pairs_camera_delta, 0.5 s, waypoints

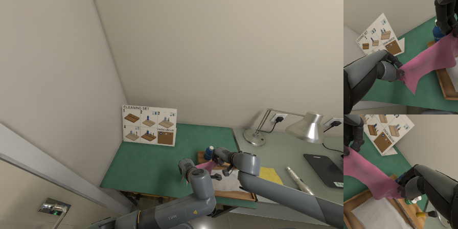R 252 266 649, -1 73 68, -30 -65 69, 0, tips 18 47 120, 25 60 124, 6 56 125, -13 53 121. L 84 307 610, -2 73 68, 30 65 -70, 0, tips 21 -54 120, 25 -66 123, 6 -48 125, -13 -53 121. Camera 803, 0 -73 -68

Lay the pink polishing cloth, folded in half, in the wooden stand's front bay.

R: position x=+107 y=+57 z=-62 rotation rx=+0.0 ry=+11.6 rz=+10.8 thumb thumb_x=+5 thumb_y=+29 thumb_z=-17 index index_x=-2 index_y=-21 index_z=-9 middle middle_x=+0 middle_y=-14 middle_z=-7 ring ring_x=+0 ring_y=+0 ring_z=+0 | L: position x=+98 y=+25 z=-27 rotation rx=+0.1 ry=+11.6 rz=+10.8 thumb thumb_x=+3 thumb_y=-29 thumb_z=-20 index index_x=-1 index_y=+16 index_z=-5 middle middle_x=+0 middle_y=+13 middle_z=-7 ring ring_x=+0 ring_y=+0 ring_z=+0
